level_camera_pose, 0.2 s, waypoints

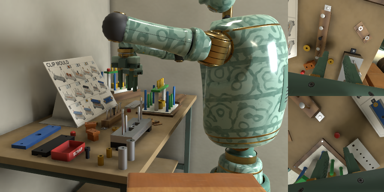R -58 260 1434, 1 100 0, -68 1 73, 34. L -75 207 1228, -1 100 0, 95 1 -31, 34. Base. Camera 1198, 0 20 98, 100 -1 0
R486565608501600500432501573034 L481552557499600500595501469034 B500500500

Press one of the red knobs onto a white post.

R484576607500600500433500574034
